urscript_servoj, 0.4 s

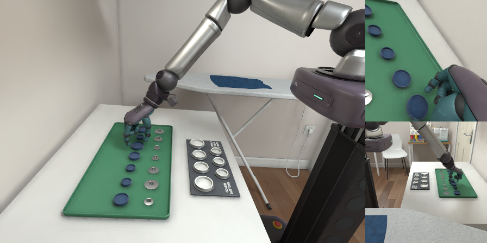R joints 35 77 31 79 21 9 -85, 635 -53 35, 0 0 -100, 84 54 0, 32, tips 15 14 125, 15 80 125, 6 44 74, -10 41 66, -22 39 60. Torso joints 782. Camera 492 576 433, -2 -90 -44, -100 -2 8
servoj([0.6164, 1.3456, 0.5393, 1.3850, 0.3682, 0.1544, -1.4907])
rq_move(169)
set_thumb([0.015, 0.014, 0.125])
set_index([0.015, 0.080, 0.125])
set_middle([0.006, 0.044, 0.074])
set_ring([-0.010, 0.041, 0.066])
set_little([-0.022, 0.039, 0.060])
set_torso([0.782])

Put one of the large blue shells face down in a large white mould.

servoj([0.6206, 1.3891, 0.5480, 1.3603, 0.3547, 0.1438, -1.5048])
rq_move(192)
set_thumb([0.015, 0.020, 0.125])
set_index([0.015, 0.072, 0.125])
set_little([-0.021, 0.039, 0.060])
